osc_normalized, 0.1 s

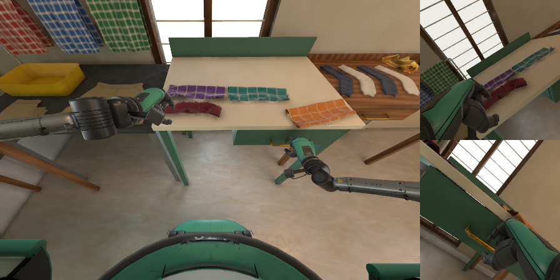R 476 -351 754, 58 0 -81, 81 1 58, 13, tips 15 27 124, 15 67 126, 7 43 74, -10 41 66, -21 39 60. L 454 127 973, 31 -23 -92, -93 14 -35, 19, tips 15 -23 124, 15 -71 125, 6 -43 74, -10 -40 66, -22 -39 60. Base. Head 0 48. Camera 128 0 1293, 58 0 -82, 0 -100 0

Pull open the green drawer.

[0.011, 0.001, -0.013, -0.006, 0.001, 0.000, 0.73, 0.000, 0.000, 0.000, 0.000, 0.000, 0.000, 0.000, 0.000, 0.000, 0.000, 0.000, 0.000, 0.000, 0.000, 0.000, 0.000, 0.000, 0.000, 0.000, 0.000, 0.000, 0.60, 0.000, 0.000, 0.000, 0.000, 0.000, 0.000, 0.000, 0.000, 0.000, 0.000, 0.000, 0.000, 0.000, 0.000, 0.000, 0.000, 0.000, 0.000, 0.000, 0.000]
